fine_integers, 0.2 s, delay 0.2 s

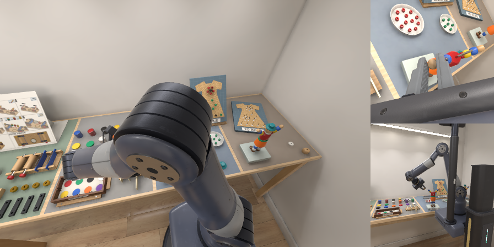R 339 216 223, 43 -69 -58, -22 -70 68, 15. Base. Camera 17 138 700, 66 -14 -74, -21 -98 0
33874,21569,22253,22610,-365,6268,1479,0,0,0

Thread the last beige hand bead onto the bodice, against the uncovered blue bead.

32283,19379,22495,22299,-275,6060,871,-2,6,2
